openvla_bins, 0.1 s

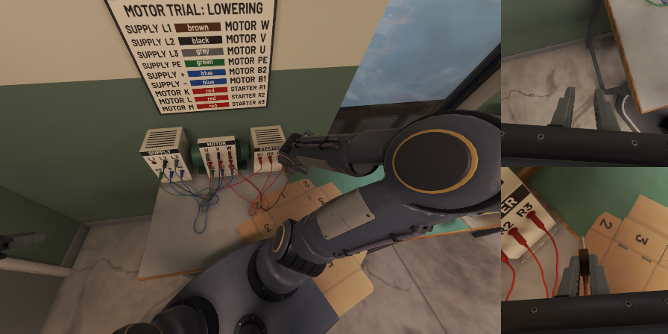R 179 3 673, 25 24 94, 85 40 -33, 11. L -616 197 475, 10 19 98, 98 16 -13, 24. Base. Head -31 52. Camera 750, 0 -62 -78

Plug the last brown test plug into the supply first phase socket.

110 127 125 128 120 118 1 128 128 128 128 128 128 56 128 128 128 128 128
